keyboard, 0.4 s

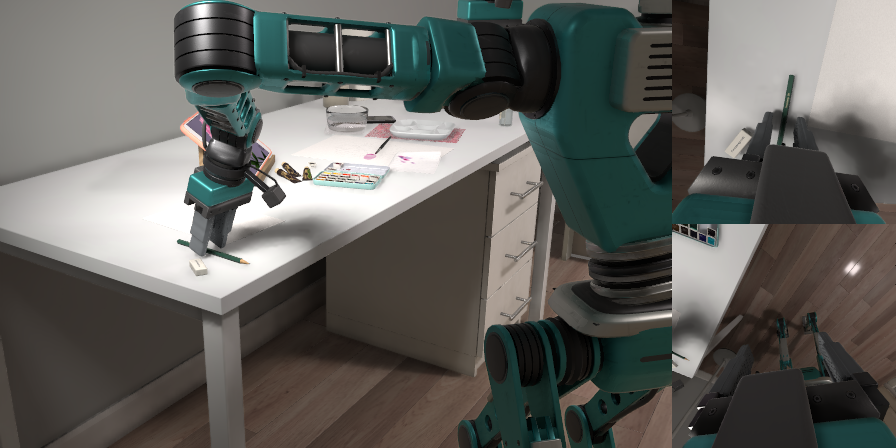R 251 198 1268, 0 100 0, 98 0 22, 94. L -199 426 1088, -28 94 20, 60 0 80, 32. Camera 1186, 0 34 94, 100 0 0

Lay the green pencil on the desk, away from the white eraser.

L> f6
